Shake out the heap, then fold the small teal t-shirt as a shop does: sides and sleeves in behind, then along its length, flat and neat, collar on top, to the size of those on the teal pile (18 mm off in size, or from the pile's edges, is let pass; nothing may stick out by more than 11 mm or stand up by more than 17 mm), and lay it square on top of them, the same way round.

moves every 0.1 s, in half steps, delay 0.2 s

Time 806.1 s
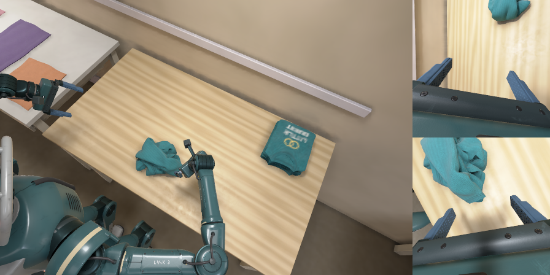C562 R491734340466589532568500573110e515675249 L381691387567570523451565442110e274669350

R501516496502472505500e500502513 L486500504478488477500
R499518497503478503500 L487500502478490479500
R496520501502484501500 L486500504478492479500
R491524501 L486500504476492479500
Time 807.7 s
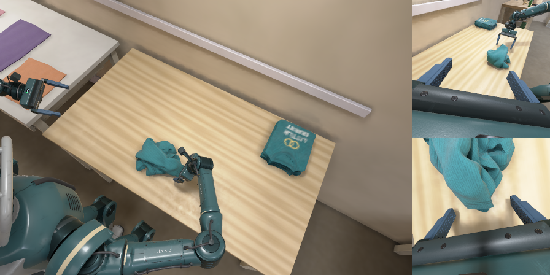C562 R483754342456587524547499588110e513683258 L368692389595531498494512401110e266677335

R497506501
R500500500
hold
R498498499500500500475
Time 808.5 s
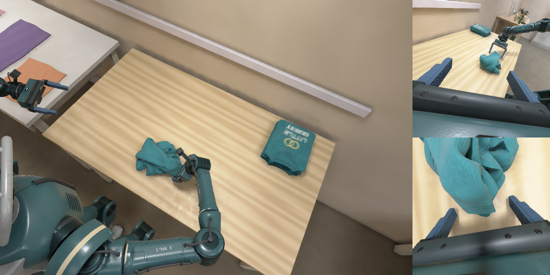C562 R481756343456586524547500588095e513684260 L367692389596526494494500400110e266677335

hold
hold
R502500501
hold
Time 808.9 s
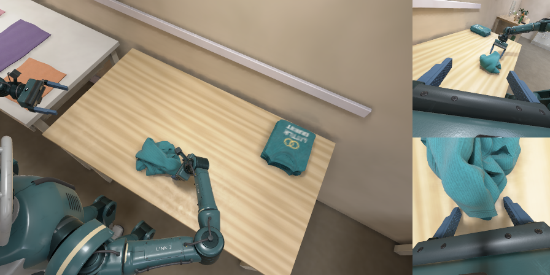C562 R480756343456586524547500588085e513684260 L367692389596526494494500400110e266677335

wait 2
R500500500500500500460
R500500500500500500460
R500500500500500500460
R500500500500500500460
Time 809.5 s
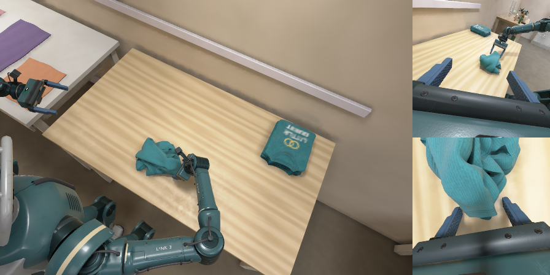C562 R480756343456586524547500588071e513684260 L367692389596526494494500400110e266677335

R500500500500500500460
R500500500500500500490
R500500500500500500490
R500500500500500500490
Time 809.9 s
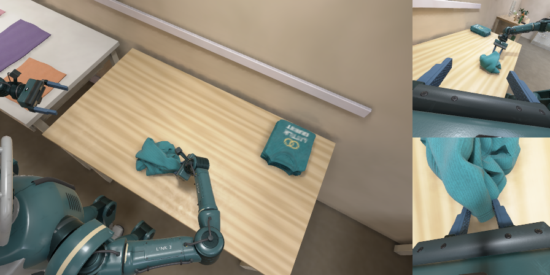C562 R480756343456586524547500588037e513684260 L367692389596526494494500400110e266677335

R500500500500500500490
R500500500500500500490
R500500500500500500490
R500500500500500500490
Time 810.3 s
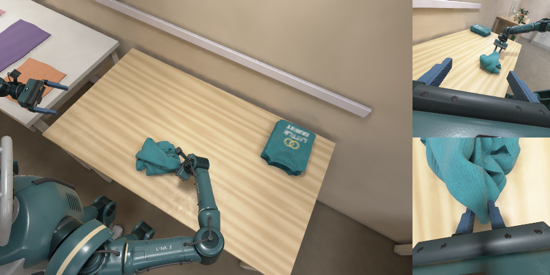C562 R480756343456586524547500588029e513684260 L367692389596526494494500400110e266677335

R500500500500500500490
R500500500500500500490
R500500500500500500493
hold
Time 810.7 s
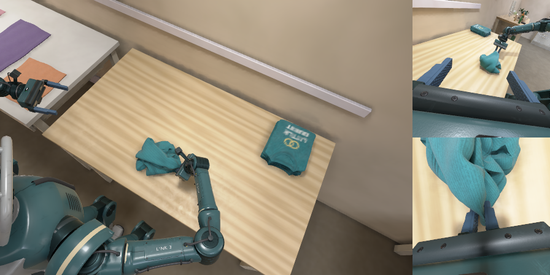C562 R480756343456586524547500588008e513684260 L367692389596526494494500400110e266677335

hold
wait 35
R490466505503504503500
R481432510504506508500
R476416513505508510500
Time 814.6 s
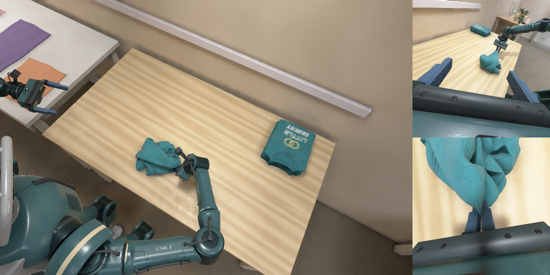C562 R480754344455586525548500588005e513683259 L367692390596526494494500400110e266677335

R477418511505508510500
R477416511507508511500e504470489
R477416511507508509500
R477416511507508509500
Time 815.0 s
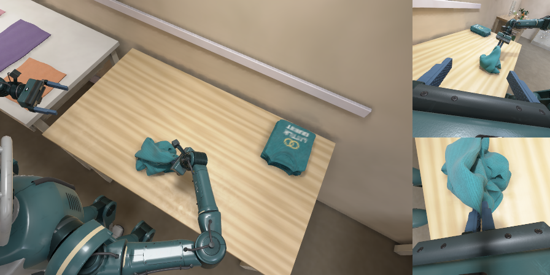C562 R475736346451581531553500585005e514678257 L367692389596526494494500400110e266677335

R477418511507508511500
R479418512507508511500
R479416512507508511500
R477416511507506509500
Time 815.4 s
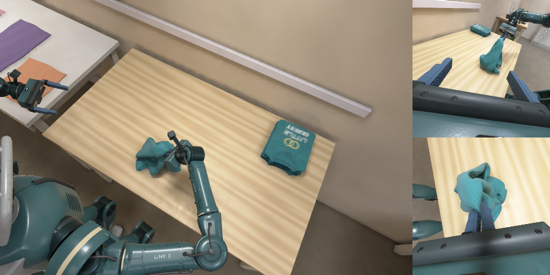C562 R470718349447576538559500581005e515674254 L367692390596526494494500400110e266677335

R477416511507506509500
R474416512507508511500
R472412513509510512500e499476502
R470412513511512510500e498472499 Le502506501
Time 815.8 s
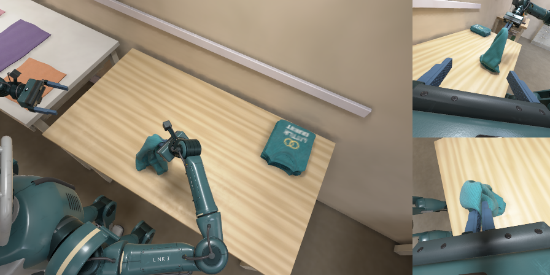C562 R465700351444570545563500578005e515670254 L367692389596526494494500400110e266677335

R471412511511512510500e498474499
R473414512511510512500e497476503
R472412513511510512500e497476508
R472412513511512510500e497476509
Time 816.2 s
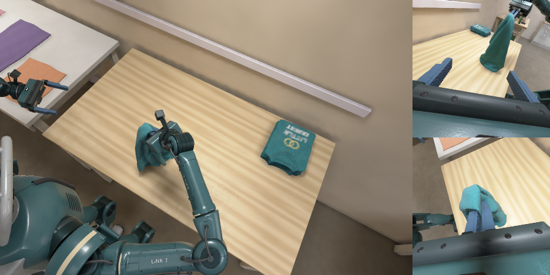C562 R459681353443562554569500572005e514664255 L367692390596526494494500400110e266678335

R472412513511512510500e496474511
R473412512511510510500e494470511
R473412512511510510500
R473412512511512510500
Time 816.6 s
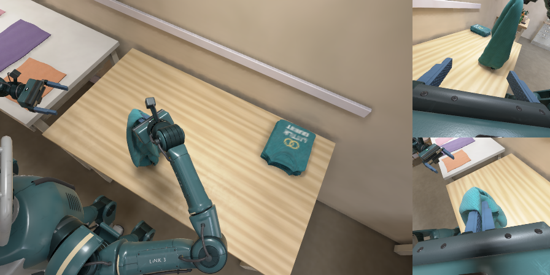C562 R453662356444553563575500566005e513658257 L367692389596526494494500400110e266677335

R472412513512512508500
R473412512512510508500
R474412512512510508500
R474412512514512509500
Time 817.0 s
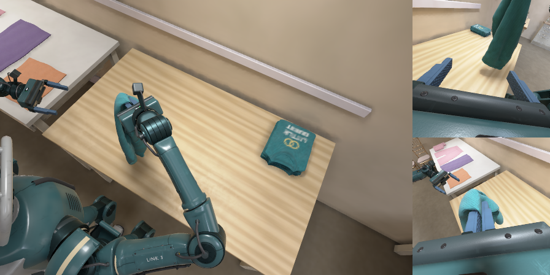C562 R447644359446544572580500560005e511651261 L367692390596526494494500400110e266677335

R473412512514512509500e483456513
R473412512514512509500e479452512
R475412510512510508500e476454513
R475412510513510507500
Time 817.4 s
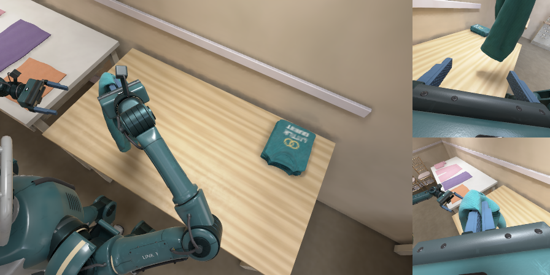C562 R441625361450534580585500553005e507642264 L367692389596526494494500400110e266677335

R473410512514512507500
R473412512514512507500
R473412510514512507500
R475412510513512507500
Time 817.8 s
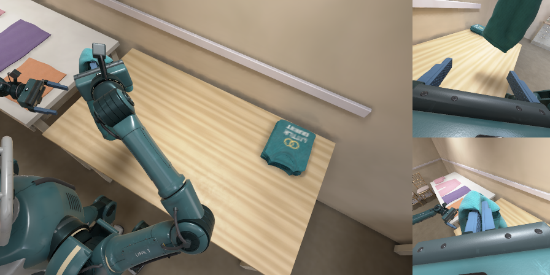C562 R436606364455523586588500547005e501632267 L367692389596526494494500400110e266678335

R475412510514510507500
R475412510514510507500
R478418509513510507500e459454507
R483448505509508503500
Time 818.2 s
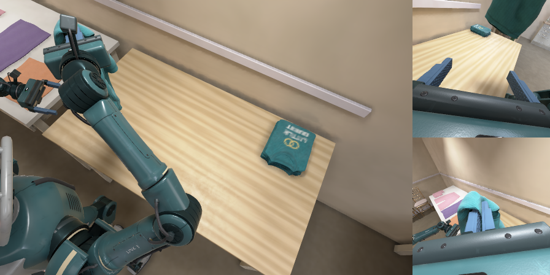C562 R431587366461513591592500540005e493622270 L367692390596526494494500400110e266678335

R494482500
hold
R504500501
hold
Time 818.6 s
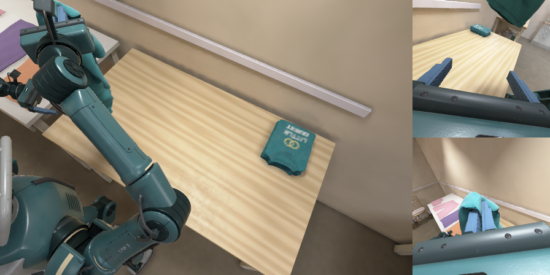C562 R429581367464509593593500536005e490618270 L367692389596526494494500400110e266677335

hold
hold
hold
hold
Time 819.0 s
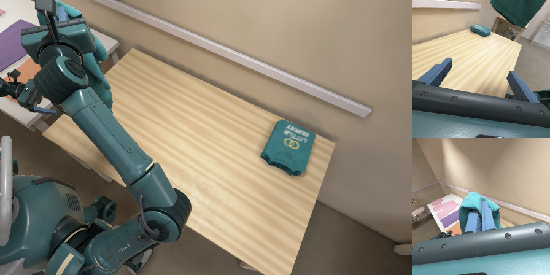C562 R429580367464509593593500537005e490618270 L367692390596526494494500400110e266677335

hold
hold
hold
hold
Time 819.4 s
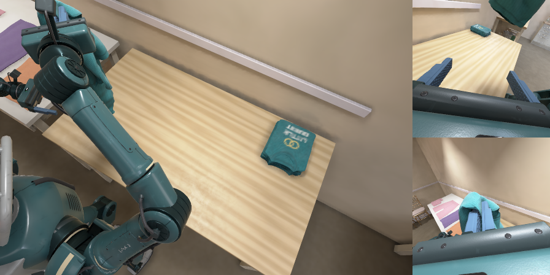C562 R429581367464509593593500537005e490618270 L367692389596526494494500400110e266677335

hold
hold
hold
hold
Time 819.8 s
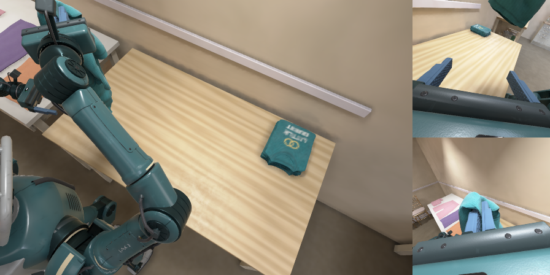C562 R429581367464509593593500537005e490618270 L367692389596526494494500400110e266677335

hold
hold
hold
hold
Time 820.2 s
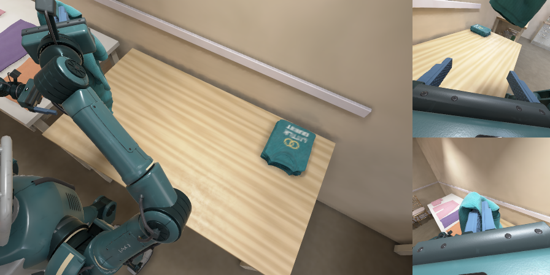C562 R429581367464509593593500537005e490618270 L367692389596526494494500400110e266677335

hold
hold
hold
hold
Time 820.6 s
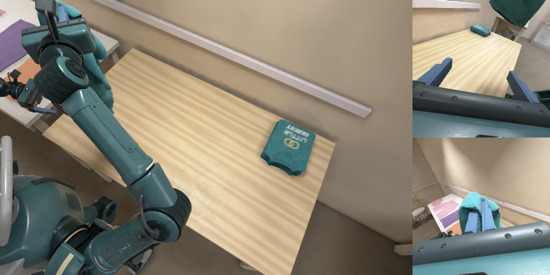C562 R429581367464509593593500537005e490618270 L367692389596526494494500400110e266677335

hold
hold
hold
hold
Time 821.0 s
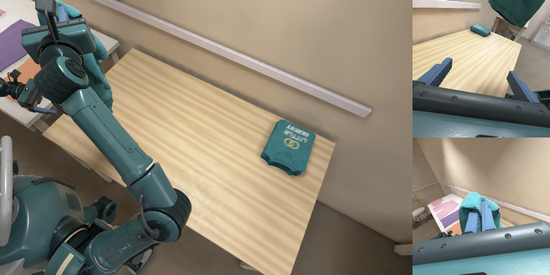C562 R429581367464509593593500537005e490618270 L367692389596526494494500400110e266677335

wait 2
R502580501 L500496500499500497500
R503662503 L500492500498502493500
R508678503 L500490500499504491500
R503602499 L500490500499504491500
R496508499e500498494 L498490499499504491500
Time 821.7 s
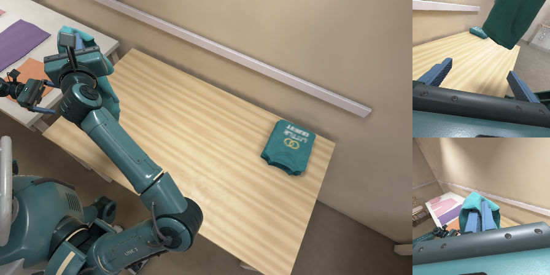C562 R429606367463509593593500537005e499627266 L367690389597522492492500400110e266677335

R496404499 L498490499499504491500
R498332499 L498490499499504491500
R495340496499498502500 L498490499499504491500
R495416496 L498490499500504489500
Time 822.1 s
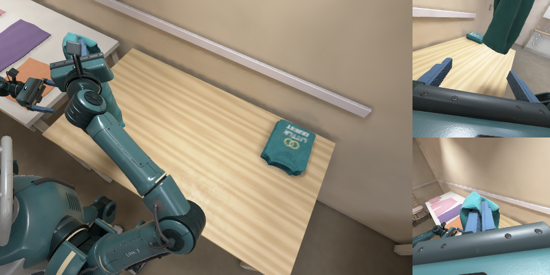C562 R429591367464509593593500537005e494622268 L367688389598515489489500401110e266677336

R503516499500500500500 L500488500500504489500
R508614503 L500488500499504491500
R507678505502502501500e554550462 L500490500498504493500
R501664503e542544470 L500492500499504491500
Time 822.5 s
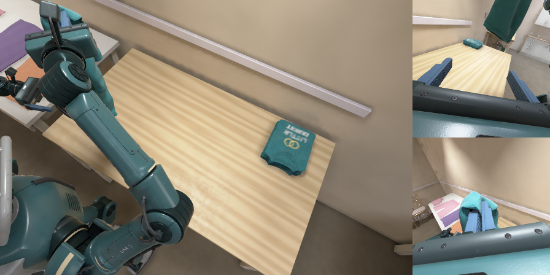C562 R429591367463509592593500537005e494622268 L366686389599508486486500401110e267677337

R496584499 L498490499500504489500
R498484499e500504511 L498488499498504489500
R500382500e474474525 L498490499497504490500
R499320497 L498492499498504493500
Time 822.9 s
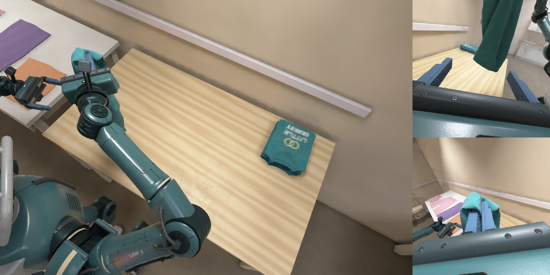C562 R429610367463508593593500537005e500628265 L366684389599501483483500401110e267677338

R494356494498498499500 L497490501499504491500
R495442496 L497488501498504489500
R503550503 L498488499497506490500
R507644505502502501500 L500490500498504493500
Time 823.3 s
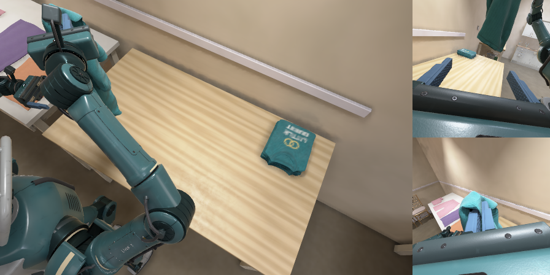C562 R428583366463509592593500537005e492620271 L366682389598494480480500402110e268677340

R505692504502502501500 L500490500498504493500
R500638500e536544483 L498490499497504490500
R498562499e513518492 L498490499498504489500
R497538501e509514499 L496488499498504489500
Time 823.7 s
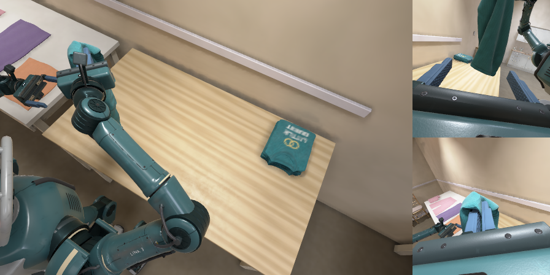C562 R429614367463509593593500537005e501631266 L366679389597488477477499403110e269676341

R501566503500500500500e517530506 L496488499498506489500
R503582503 L497488501498506489500
R502574501 L499488502497504490500
R498548499 L498492499498502493500
